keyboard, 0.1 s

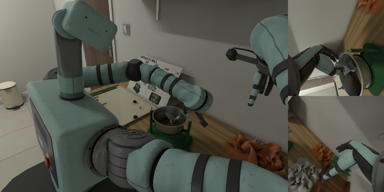R 323 233 405, 0 100 0, 75 0 66, 81, tips 13 -10 103, 18 89 104, 3 89 105. L 177 421 595, -39 83 39, -64 5 -76, 30, tips 13 -18 105, 17 -61 106, 4 -61 105. Base. Camera 629, 0 50 87, 100 0 0

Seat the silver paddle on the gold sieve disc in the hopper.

L> a2 f6 w2 i1
